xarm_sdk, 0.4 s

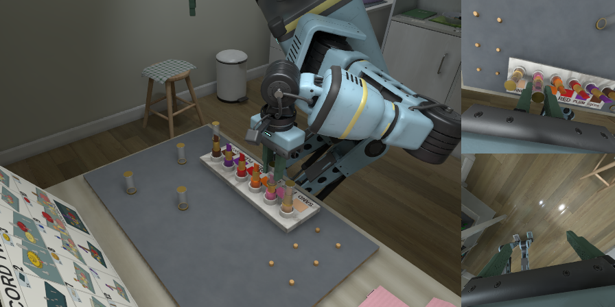R 438 -345 246, 0 0 -100, 0 -100 0, 110. L 251 515 120, 0 -1 -100, 57 -82 0, 23. Base. Camera 384 1123 614, -5 -81 -59, -100 6 0
right.set_servo_cartesian([438.2, -344.6, 245.6, 180.0, 0.0, 0.0])
right.set_gripper_position(850)
left.set_servo_cartesian([251.2, 514.7, 119.5, 179.8, 0.4, 35.0])
left.set_gripper_position(178)
base.move(0.0, 0.0, 0.0)

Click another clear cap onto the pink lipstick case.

right.set_servo_cartesian([438.1, -344.6, 245.7, 180.0, 0.0, 0.0])
left.set_servo_cartesian([251.7, 514.2, 90.4, 179.7, 0.3, 35.0])
left.set_gripper_position(0)
base.move(0.0, 0.1, 0.0)
